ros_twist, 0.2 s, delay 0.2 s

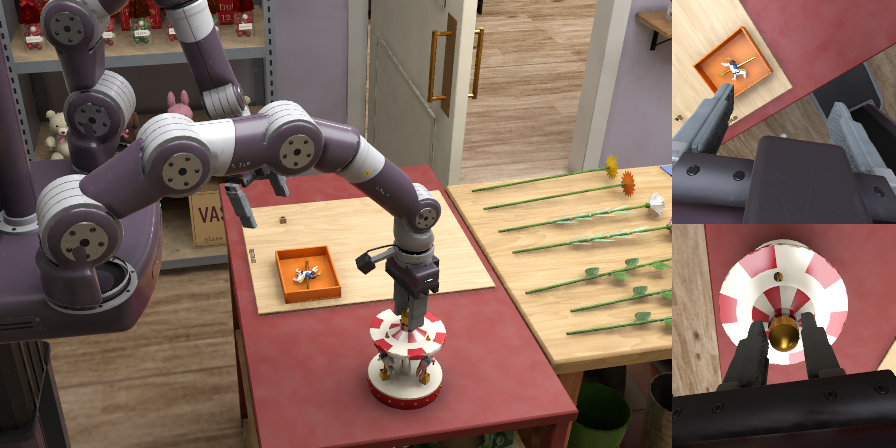R 570 -75 167, 0 1 -100, -34 94 1, 34. L 338 141 283, 28 -5 -96, -65 -74 -16, 94. Base. Camera 253 -1185 1093, 14 83 -54, 99 -16 1

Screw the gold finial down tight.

right_twist: {linear: {x: 0.001, y: -0.002, z: 0.001}, angular: {x: -0.03, y: 0.01, z: 2.25}}
right_gripper: {position: 0.034}
left_twist: {linear: {x: 0.000, y: 0.000, z: 0.000}, angular: {x: 0.00, y: 0.00, z: 0.00}}
left_gripper: {position: 0.094}
cmd_vel: {linear: {x: 0.000, y: 0.000}, angular: {z: 0.00}}
